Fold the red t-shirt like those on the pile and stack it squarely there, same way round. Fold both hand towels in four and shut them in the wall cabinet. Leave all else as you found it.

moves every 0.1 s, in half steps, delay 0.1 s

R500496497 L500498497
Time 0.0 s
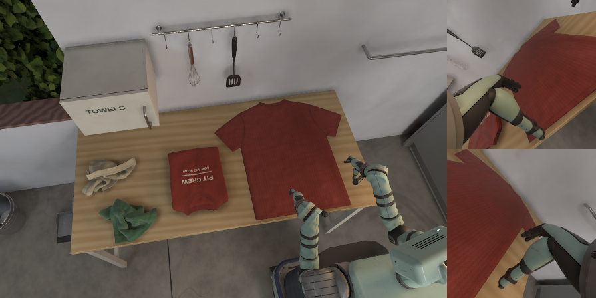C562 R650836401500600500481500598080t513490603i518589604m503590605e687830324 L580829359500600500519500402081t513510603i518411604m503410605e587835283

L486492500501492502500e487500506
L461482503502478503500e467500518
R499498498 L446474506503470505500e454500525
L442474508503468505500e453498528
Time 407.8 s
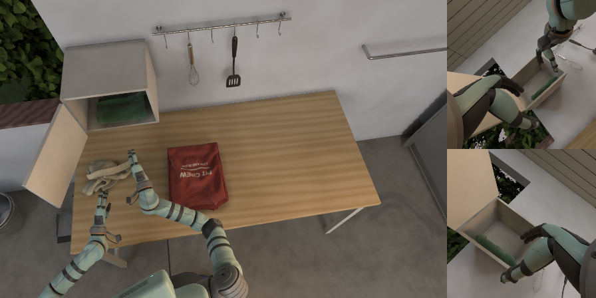C562 R404793393462541583493409542074t512496604i518583605m503582605e489826328 L377812356501540591499591460060t513497605i518424605m504424605e330821249

hold
hold
hold
B503500500
B514502500
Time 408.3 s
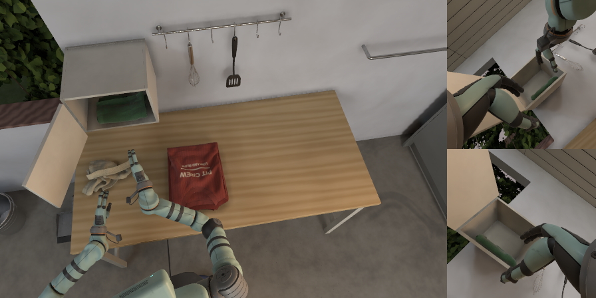C562 R404793393462541583493409542074t512496604i518583605m503582605e489826328 L377812356501540591499591460060t513497605i518424605m504424605e331821249

B528503500
B541505500
B549506500
B551506499
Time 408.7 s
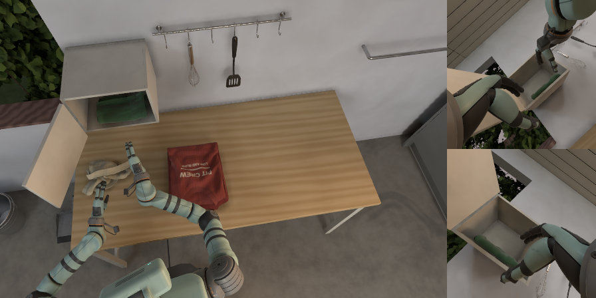C562 R398793408462541583493409542074t512496604i518583605m503582605e482826343 L371812372501540591499591460060t513497605i518424605m504424605e324821265

B549505499
R506490488501500502500 B541504500
B529503500
B514502500
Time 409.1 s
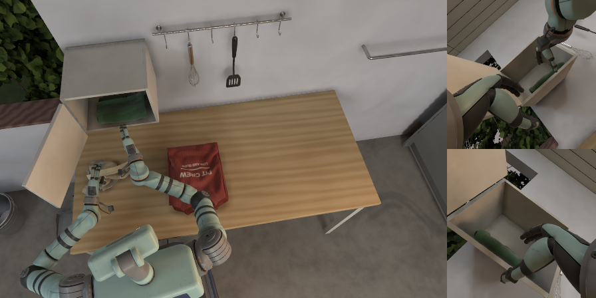C562 R390794425462541583493410542074t512496604i518583605m503582605e476826357 L363813389501541591499591459060t513497605i518424605m504424605e317821278

hold
hold
hold
hold
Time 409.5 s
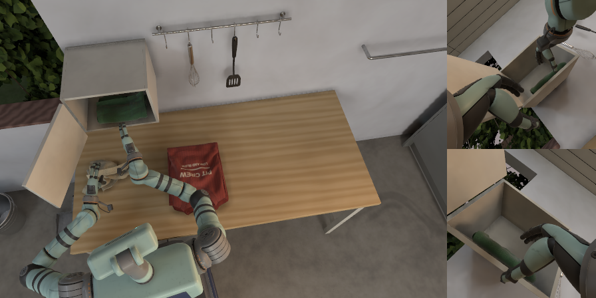C562 R390792424462540583493409541074t513496604i518583605m503582605e474826360 L363812388501540592499592460060t513497605i518424605m504424605e316821282

R500504510
hold
hold
R505494494
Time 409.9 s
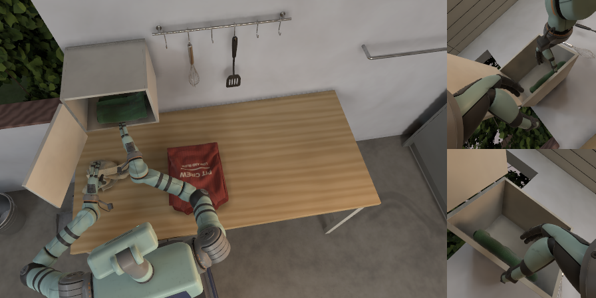C562 R390793426462541583493409542074t512496604i518583605m503582605e474826361 L363813390501541591499591459060t513497605i518424605m504424605e316821282

hold
hold
R498502518
R494506543
